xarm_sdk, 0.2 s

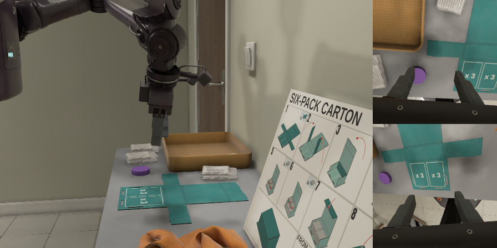R 451 -126 190, -9 34 -94, -13 -94 -32, 64. L 499 122 138, -1 -4 -100, -7 -100 4, 64. Base. Camera 359 -986 373, 18 97 -19, 98 -19 -2
right.set_servo_cartesian([450.7, -126.0, 190.0, -160.9, 7.4, -5.2])
right.set_gripper_position(491)
left.set_servo_cartesian([498.6, 122.0, 138.0, 177.8, 0.1, -4.0])
left.set_gripper_position(497)
base.move(0.0, 0.0, 0.0)

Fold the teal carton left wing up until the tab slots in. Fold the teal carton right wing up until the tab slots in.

right.set_servo_cartesian([458.0, -140.9, 194.0, -166.1, 5.1, -4.6])
left.set_servo_cartesian([498.6, 122.0, 137.9, 177.7, 0.1, -4.0])
